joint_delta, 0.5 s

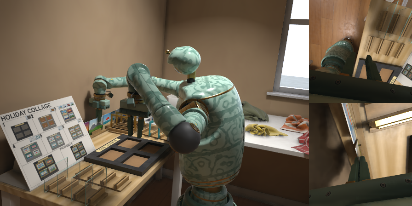R joints 109 32 -93 73 -122 107 -65, 643 -217 84, 4 -1 -100, -95 31 -4, 1. L joints 157 88 -102 133 -128 157 57, 325 371 236, 1 0 -100, 96 -29 0, 26. Torso joints 184. Base. Camera 151 1371 605, 11 -96 -24, -99 -12 6

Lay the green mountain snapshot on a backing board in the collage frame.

R560499494515519563484499 L500500500500500499500500
